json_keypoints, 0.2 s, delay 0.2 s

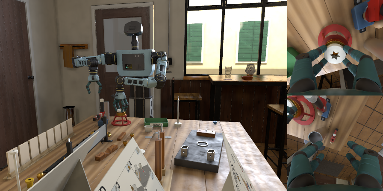R 400 -239 234, 0 0 -100, 41 -91 0, 59, tips 19 -38 131, 19 37 131, -19 38 131, -19 -38 131. L 433 -15 109, 0 0 -100, -35 -94 0, 37, tips 19 26 131, 19 -27 131, -19 -27 131, -19 27 131. Base. Camera 1966 551 514, -95 -24 -18, -24 97 -1
{"right": {"points": [400.5, -239.2, 353.9, 384.1, -203.1, 233.9, 416.1, -275.3, 233.8], "thumb": [18.6, -37.8, 130.8], "index": [18.6, 37.4, 131.1], "middle": [-18.6, 37.8, 131.1], "ring": [-18.6, -38.0, 131.2]}, "left": {"points": [433.5, -15.3, 228.9, 423.0, -42.3, 109.0, 443.2, 11.4, 108.8], "thumb": [18.8, 26.3, 130.7], "index": [18.6, -27.3, 130.7], "middle": [-18.6, -27.0, 130.8], "ring": [-18.6, 26.8, 130.7]}, "base": [0.0, 0.0, 0.000]}

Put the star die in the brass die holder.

{"right": {"points": [400.4, -239.2, 354.0, 384.0, -203.0, 234.0, 416.0, -275.3, 233.9], "thumb": [18.6, -38.0, 130.9], "index": [18.6, 37.6, 131.2], "middle": [-18.6, 38.2, 131.1], "ring": [-18.6, -38.3, 131.2]}, "left": {"points": [433.6, -15.5, 224.1, 425.4, -36.3, 104.1, 441.0, 5.0, 104.0], "thumb": [18.8, 27.3, 130.7], "index": [18.6, -28.3, 130.6], "middle": [-18.6, -28.0, 130.7], "ring": [-18.6, 27.8, 130.7]}}
